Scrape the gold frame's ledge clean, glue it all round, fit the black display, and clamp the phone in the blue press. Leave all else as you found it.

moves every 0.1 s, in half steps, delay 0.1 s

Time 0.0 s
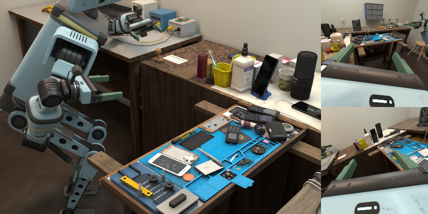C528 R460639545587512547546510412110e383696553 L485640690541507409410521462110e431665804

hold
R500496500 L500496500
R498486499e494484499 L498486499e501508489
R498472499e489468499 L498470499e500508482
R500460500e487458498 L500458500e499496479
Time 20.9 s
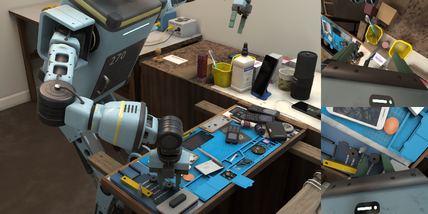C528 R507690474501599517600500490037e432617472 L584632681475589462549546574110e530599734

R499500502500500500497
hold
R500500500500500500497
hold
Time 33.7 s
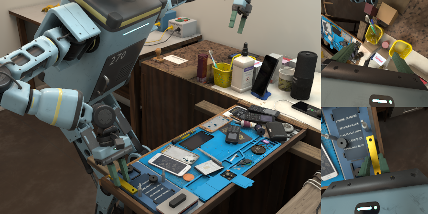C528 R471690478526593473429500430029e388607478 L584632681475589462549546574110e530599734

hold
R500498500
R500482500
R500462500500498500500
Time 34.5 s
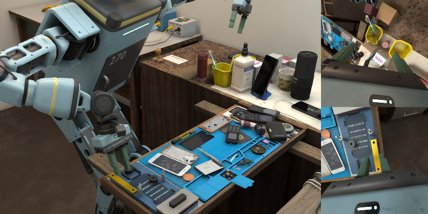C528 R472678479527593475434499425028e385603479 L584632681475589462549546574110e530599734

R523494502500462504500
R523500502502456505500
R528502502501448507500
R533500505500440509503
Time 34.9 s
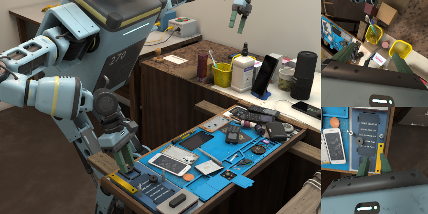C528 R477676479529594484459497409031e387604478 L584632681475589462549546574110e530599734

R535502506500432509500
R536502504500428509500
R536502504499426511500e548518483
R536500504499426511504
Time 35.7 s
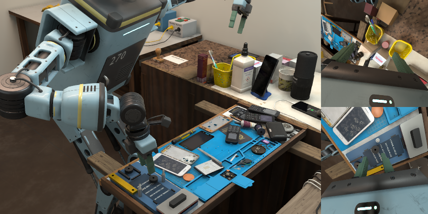C528 R492677481517598510556499417038e405612473 L584632681475589462549545574110e530599734

R513516502500472504500
R506522501499486502500
R500518500500494500500
hold
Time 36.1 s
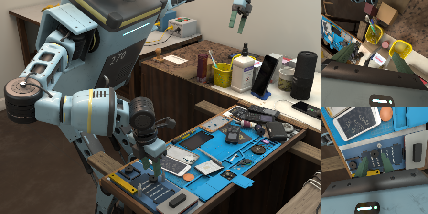C528 R494681481512598512570500429038e411615472 L584632681475589462549546574110e530599734

hold
hold
R502518501
R504536502
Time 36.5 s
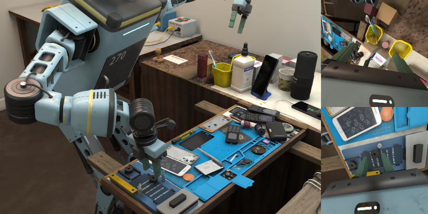C528 R494681481513598512570500429038e411616472 L584632681475589462549546574110e530599734

R503542504
R503534504
R501520503
hold
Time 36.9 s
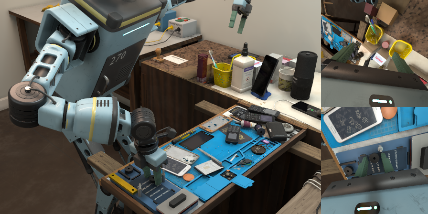C528 R495690482512598513570500429038e412619472 L584632681475589462549546574110e530599734

hold
R500500500500500500497
hold
hold
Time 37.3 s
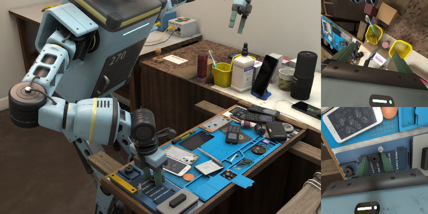C528 R495690482512598513570500429038e413619472 L584632681475589462549546574110e530599734

hold
hold
hold
R502500501500500500497
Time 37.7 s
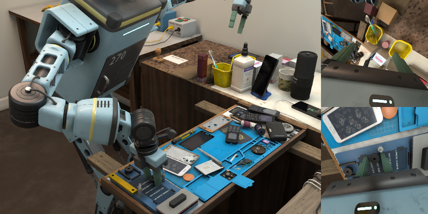C528 R495690482512598513570500429035e413619472 L584632681475589462549546574110e530599734

hold
R500500500500500500497
hold
R500500500500500500497
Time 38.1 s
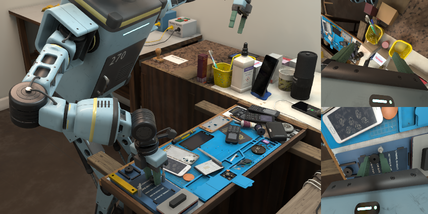C528 R495690482512598513570500429029e413619472 L584632681475589462549546574110e530599734

R500500500
R500500500500500500497
hold
hold
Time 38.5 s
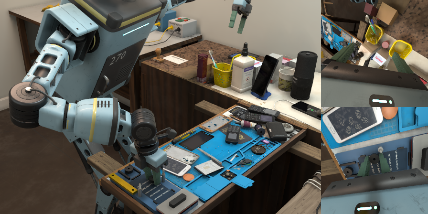C528 R495690482512598513570500429027e413619472 L584632681475589462549546574110e530599734

hold
R500484500
R500466500
R497446505
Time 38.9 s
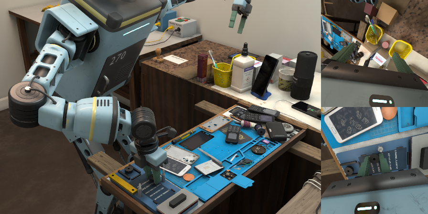C528 R495687482512598513570500429027e413619472 L584632681475589462549546574110e530599734

R490438515
R474452540
R460480567
R457506575
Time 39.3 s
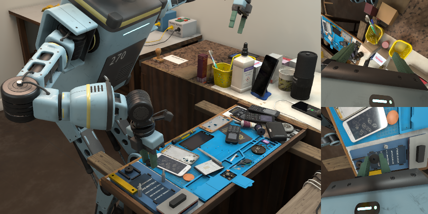C528 R491677488513598512570500429027e409615472 L584632681475589462549546574110e530599734

R460524567
R475544541
R490556515e502510501
R499550502
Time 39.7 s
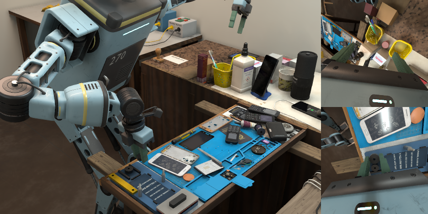C528 R485684500512598512570500429027e404615473 L584632681475589462549546574110e530599734

R500534500500500500509
R499518502
R500506500
hold
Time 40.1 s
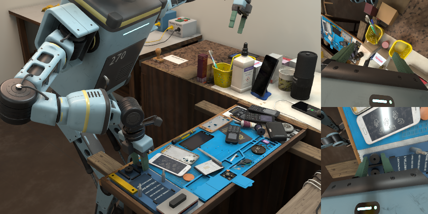C528 R484690500512598512570500429036e406617473 L584632681475589462549546574110e530599734

hold
hold
R500482500
R502464501
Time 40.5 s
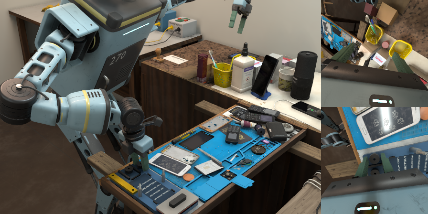C528 R484690500512598512570500429036e406617473 L584632681475589462549546574110e530599734

R506442505501500498500
R515432514504500497512
R537448538509500491500
R562472564516500486522
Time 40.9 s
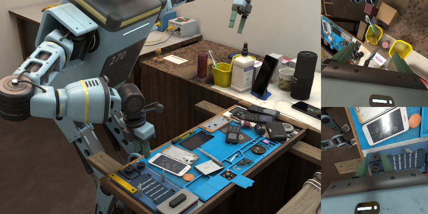C528 R487677502514598514570500429036e405614473 L584631681475589462549546574110e530599734

R576486577518500482500e558522495
R578488581519500480532e563522498
R577488580519500480500
R575488579520500483534 L500502500500500500486
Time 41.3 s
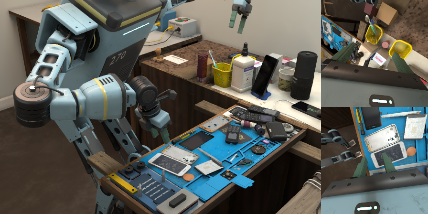C528 R503674518527592527570500429050e416618472 L584632681475589462549545574110e530598734

R576486577520502481500 L501514494
R574488576519502480512 L503532486500500500470
R571496577518500482500 L503546479
R568506575517500484500 L504554478500500500471
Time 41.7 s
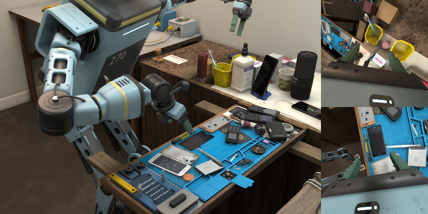C528 R519671535539583539570500429084e430626474 L584636679475589462549545574075e530599734

R561516570514500485500e555538525 L504558478
R553526568513500486500e549540526 L504556478500500500480
R550532567512500486500e543544530 L503546479
R546536565511500487503 L503536484
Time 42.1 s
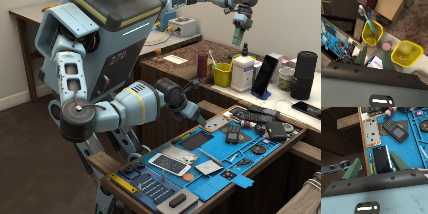C528 R532676551547574547570501429084e442634479 L585648674475589462549546574040e532600733

R545536562511500487500 L502520492
R541538558510502489500
R533530547508502493500 L500500500
R523518531505500494500
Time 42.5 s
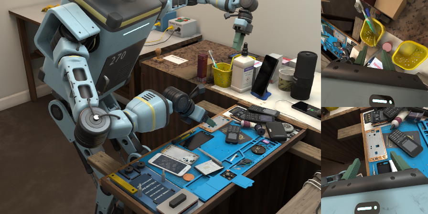C528 R542683564553566552570500428087e451645487 L585652672475589462549546574040e533601732

R513508515
hold
hold
hold
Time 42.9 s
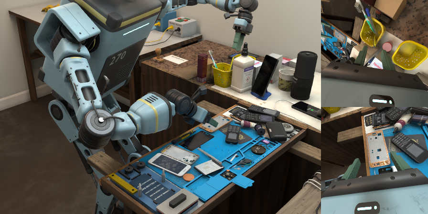C528 R544685567555564554570500429087e453648490 L586652672475589462549545574040e533601732

R507508495500500500496 L496514494500500500497
R514516489 L492528489500500500494
R511522492 L487538485
R504522495 L488540483
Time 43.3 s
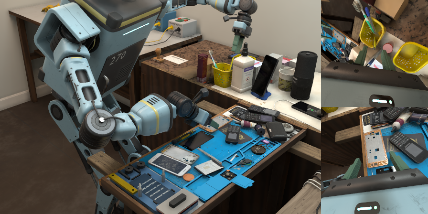C528 R545687565555564554570500429083e453649490 L585655671475589462549545574040e533602732

R500520500 L490538484
R501518498500500500460 L490534484
R500512500500500500460 L491532487
R500504500500500500460 L492528489
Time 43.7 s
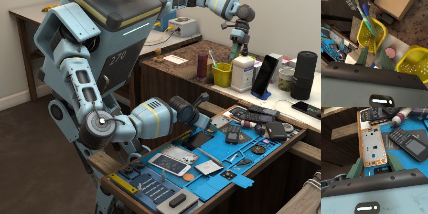C528 R546691565555564554570500429067e453650491 L582664667475589462549546574034e534603732

R499504502500500500490 L496516494
R499504502500500500490
R499504502500500500490
L500500500500498500466
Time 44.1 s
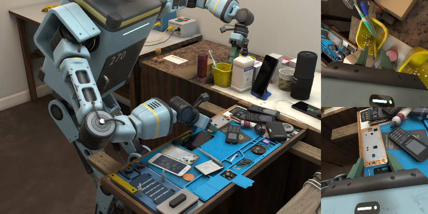C528 R546691565555564554570500429066e453650491 L581666666475589462549546574034e534603731

hold
hold
hold
hold
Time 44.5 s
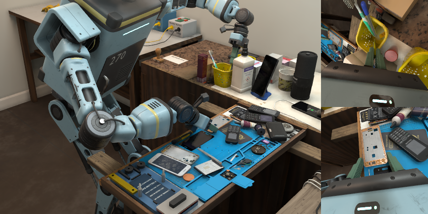C528 R546691565555564554570500429066e453650491 L581666666475589462549546575006e534603731

hold
hold
hold
L501496503
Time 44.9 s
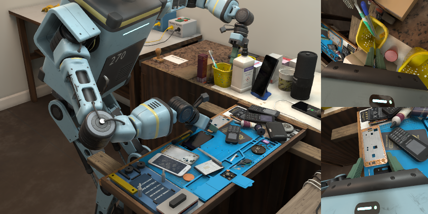C528 R546691565555564554570500429066e453650491 L581666666475589462549546575006e534603731

L505482507
L510464516
L517442524
L523426531
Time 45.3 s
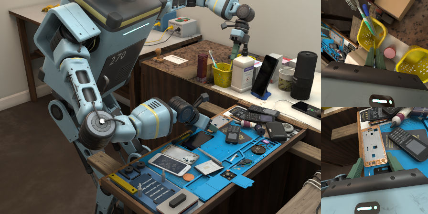C528 R546691565555564554570500429066e453650491 L583661668475589462549545575006e533602732

L524420534
L520418532500502500500
L505422513504504497500
L487428489511506492500
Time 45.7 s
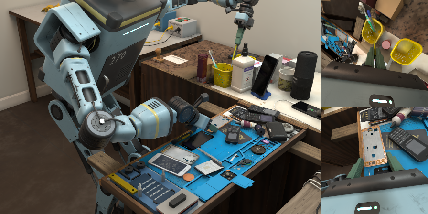C528 R546691565555564554570500429066e453650491 L587644675475589462549545574006e533601732

L465440458518510486500
L447454436521512484500
L439466425521512484500
L439476421521512484500
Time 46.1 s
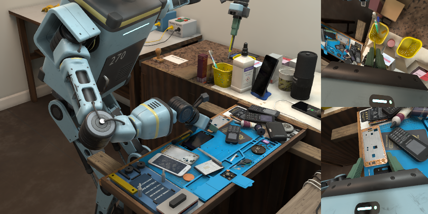C528 R546691565555564554570500429066e453650492 L578632665483596476559529576006e534600731

L439494419519512485500e550512462
L438508416517510488500
L441518416514510489500
L445524413514510489500
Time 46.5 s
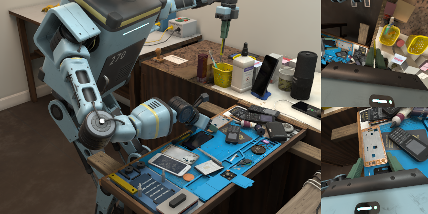C528 R546691565555564554570500429066e453650492 L565631648493599491567511573006e544603723

L456528407512506490500e571522410
L468532402510504494500e567506399
L485538399506504496500e556492403
Re504494497 L501540398e545498404
